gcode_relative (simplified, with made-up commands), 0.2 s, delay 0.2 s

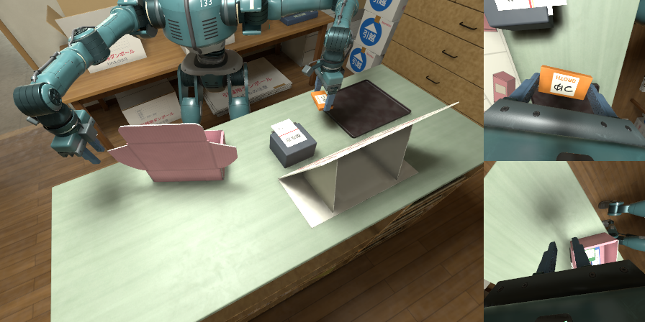R 630 -206 191, -11 0 -99, -99 -5 11, 30. L 321 464 127, 0 0 -100, -98 -20 0, 89. Base. Camera 1029 248 695, -60 -8 -80, -5 100 -6

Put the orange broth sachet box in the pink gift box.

T2 G91 G1 X28.4 Y-38.7 Z-1.2 A0.1 B0.2 C-1.2 S85.2
